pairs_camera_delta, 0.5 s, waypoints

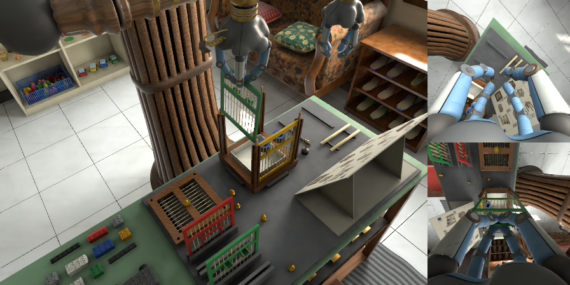R 72 -171 855, 3 63 78, 16 -77 62, 8, tips 0 -14 177, 13 -2 178, -1 14 178, -13 2 178. L 423 -324 1123, 7 68 73, 86 -42 30, 37, tips 0 28 179, 28 0 179, 0 -28 179, -27 0 178. Base. Camera 973, -7 -68 -73

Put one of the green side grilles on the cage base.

R: position x=-2 y=+7 z=+13 rotation rx=-0.8 ry=+0.7 rz=-0.5 grip=-8 thumb thumb_x=-2 thumb_y=+11 thumb_z=-7 index index_x=-13 index_y=+11 index_z=-8 middle middle_x=+9 middle_y=-15 middle_z=-10 ring ring_x=+16 ring_y=-11 ring_z=-10 | L: position x=+0 y=+0 z=+0 grip=+1 thumb thumb_x=+0 thumb_y=+1 thumb_z=+0 index index_x=+0 index_y=+0 index_z=+0 middle middle_x=+0 middle_y=+0 middle_z=+0 ring ring_x=+0 ring_y=+0 ring_z=+0 | base forward=+0 left=+0 turn_left=+0.0
